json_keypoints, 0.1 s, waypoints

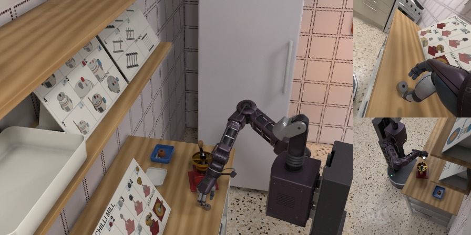R 378 27 45, 0 0 -100, 29 96 0, 38, tips 13 14 105, 20 65 105, 6 64 105, -8 34 55, -18 33 50. Base. Camera -122 1212 1281, 40 -74 -53, -89 -46 -3
{"arm": {"points": [378.7, 27.2, 164.7, 369.7, -0.8, 44.8, 386.6, 54.9, 44.7], "thumb": [12.7, 13.7, 104.7], "index": [20.3, 64.6, 105.3], "middle": [5.8, 64.3, 105.2], "ring": [-8.2, 33.6, 55.3], "little": [-17.8, 32.7, 49.6]}, "base": [0.0, 0.0, 0.000]}

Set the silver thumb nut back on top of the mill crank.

{"arm": {"points": [377.8, 27.3, 159.7, 368.3, -1.2, 39.8, 386.0, 55.3, 39.6], "thumb": [12.6, 13.8, 104.7], "ring": [-8.3, 33.6, 54.7], "little": [-17.4, 33.0, 48.8]}, "base": [0.3, -0.2, 0.000]}
